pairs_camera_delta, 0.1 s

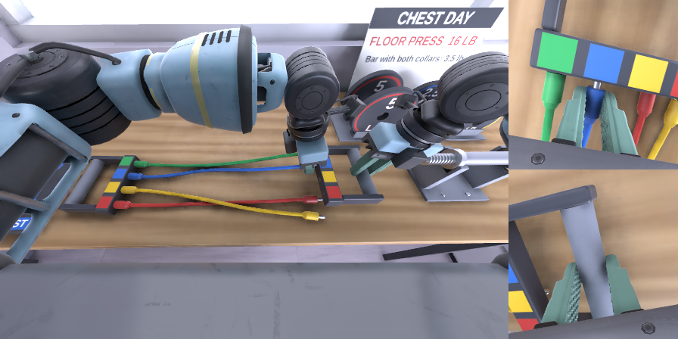R 253 3 396, -19 53 83, 98 9 17, 26. L 128 -10 405, 26 52 81, 2 84 -54, 16. Base. Head 0 57. Camera 389, 0 -54 -84

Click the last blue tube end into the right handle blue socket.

R: position x=-8 y=-1 z=-2 rotation rx=+0.5 ry=-2.2 rz=+0.2 grip=-25 | L: position x=+13 y=+2 z=-4 rotation rx=+0.0 ry=+1.5 rz=-0.4 grip=-16 | base forward=+0 left=+0 turn_left=+0.0 | head pan=-0.1 tilt=-0.1
